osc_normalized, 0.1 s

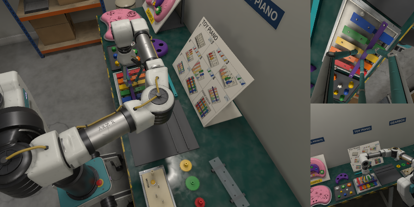R 461 188 54, -1 1 -100, -98 18 1, 32, tips 0 -23 199, 20 10 198, -19 10 198. Base. Camera 304 -490 812, 22 54 -82, 90 -44 -5

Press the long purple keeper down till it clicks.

[0.002, 0.001, 0.050, 0.000, 0.000, 0.000, 0.54, 0.000, -0.011, 0.000, 0.008, 0.007, 0.003, -0.017, 0.013, 0.003, 0.000, 0.000, 0.000]
